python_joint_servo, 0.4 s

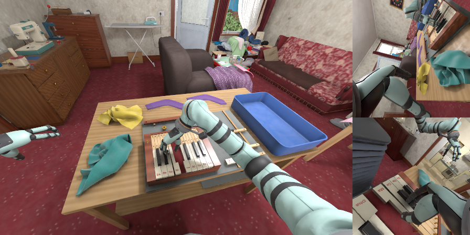R joints 50 30 -25 100 116 -116 0, 453 -73 85, -8 -3 -100, -11 99 -2, 22, tips 12 21 105, 19 56 105, 5 56 105. L joints 8 72 17 129 93 -66 -3, 467 327 214, 49 10 -87, -58 78 -24, 81, tips 13 10 103, 18 -89 104, 3 -90 105. Torso joints 202. Base. Head -12 33. Camera 173 -17 547, 71 -17 -69, -20 -98 4
right.servo_j([0.868, 0.519, -0.444, 1.744, 2.030, -2.030, -0.006])
right.gripper.move(0.022)
right.move_thumb(0.012, 0.021, 0.105)
right.move_index(0.019, 0.056, 0.105)
right.move_middle(0.005, 0.056, 0.105)
left.servo_j([0.133, 1.260, 0.301, 2.251, 1.620, -1.149, -0.060])
left.gripper.move(0.081)
left.move_thumb(0.013, 0.010, 0.103)
left.move_index(0.018, -0.089, 0.104)
left.move_middle(0.003, -0.090, 0.105)
torso.move(0.202)
base.move(0.000, 0.000, 0.000)
head.move(-0.209, 0.584)

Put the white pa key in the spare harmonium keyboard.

right.servo_j([0.714, 0.529, -0.340, 1.959, 2.003, -1.962, 0.010])
right.gripper.move(0.040)
right.move_thumb(0.013, 0.013, 0.105)
right.move_index(0.020, 0.066, 0.105)
right.move_middle(0.005, 0.066, 0.105)
left.servo_j([0.132, 1.260, 0.302, 2.252, 1.619, -1.149, -0.060])
left.move_middle(0.003, -0.089, 0.105)
head.move(-0.207, 0.584)
